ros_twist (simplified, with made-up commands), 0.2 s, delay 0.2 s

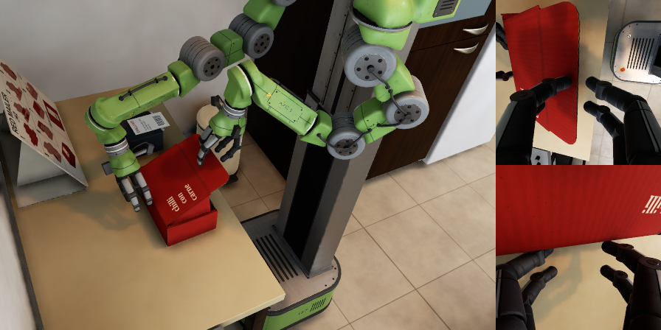R 580 18 60, -15 42 -90, -3 91 42, 60, tips 18 -38 146, 18 37 146, -18 38 146, -18 -38 147. L 361 38 172, 21 -8 -97, -98 -3 -21, 16, tips 18 16 147, 18 -16 146, -18 -54 148, -18 15 146. Base. Camera 814 858 1062, -40 -59 -70, -87 47 11

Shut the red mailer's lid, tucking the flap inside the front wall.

right_twist: {linear: {x: 0.000, y: 0.000, z: 0.000}, angular: {x: 0.00, y: 0.00, z: 0.00}}
right_gripper: {position: 0.060}
right_thumb: {thumb_x: 0.000, thumb_y: 0.000, thumb_z: 0.000}
right_index: {index_x: 0.000, index_y: 0.000, index_z: 0.000}
right_middle: {middle_x: 0.000, middle_y: 0.000, middle_z: 0.000}
right_ring: {ring_x: 0.000, ring_y: 0.000, ring_z: 0.000}
left_twist: {linear: {x: -0.009, y: -0.003, z: -0.027}, angular: {x: 0.00, y: 0.00, z: 0.00}}
left_gripper: {position: 0.017}
left_thumb: {thumb_x: 0.000, thumb_y: 0.000, thumb_z: 0.000}
left_index: {index_x: 0.000, index_y: 0.000, index_z: 0.000}
left_middle: {middle_x: 0.000, middle_y: -0.011, middle_z: -0.001}
left_ring: {ring_x: 0.000, ring_y: 0.000, ring_z: 0.000}
cmd_vel: {linear: {x: 0.000, y: 0.000}, angular: {z: 0.00}}
